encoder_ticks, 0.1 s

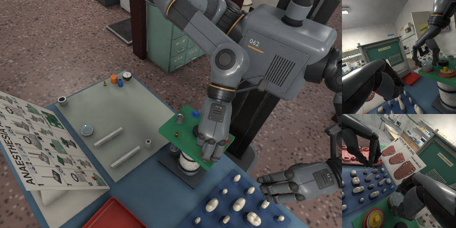R joints 108 58 -87 121 77 -61 70, 536 29 242, -1 1 -100, 92 39 -1, 34, tips 17 22 123, 26 73 124, 6 73 124, -13 41 59. L joints 11 43 7 135 66 -68 22, 529 177 235, 23 -53 -82, -84 32 -44, 0, tips 15 -38 123, 24 -49 124, 6 -50 124, -13 -51 121. Torso joints 610. Base. Camera 849 101 723, -53 -35 -77, -62 78 7
3274,2713,1057,3421,2925,1349,2844,34,17,22,123,26,73,124,6,73,124,-13,41,59,2178,2533,2131,3589,2799,1276,2302,0,15,-38,123,24,-49,124,6,-50,124,-13,-51,121,610,0,0,2048

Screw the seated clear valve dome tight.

3327,2633,1027,3397,2915,1180,3143,20,18,32,121,26,68,124,6,68,123,-13,42,58,2176,2532,2132,3589,2799,1277,2301,0,16,-41,122,24,-52,124,6,-50,123,-13,-52,121,611,0,0,2048
